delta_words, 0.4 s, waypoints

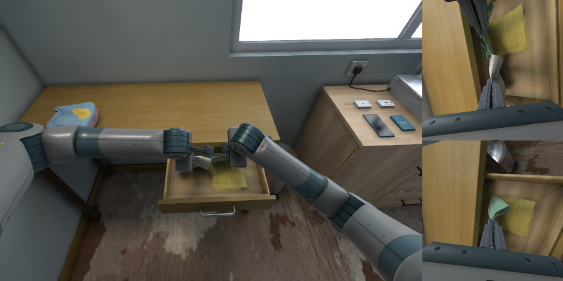R 68 641 485, -11 88 47, 4 48 -88, 3. L -78 642 473, 6 88 48, 4 47 -88, 3. Base. Head -3 49. Camera 1490, 0 75 66, 100 0 0

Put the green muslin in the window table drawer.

R left 12 down 32 near 42 tipaway 2 close 3 L left 10 down 36 near 50 tipaway 2 open 2 B500500500
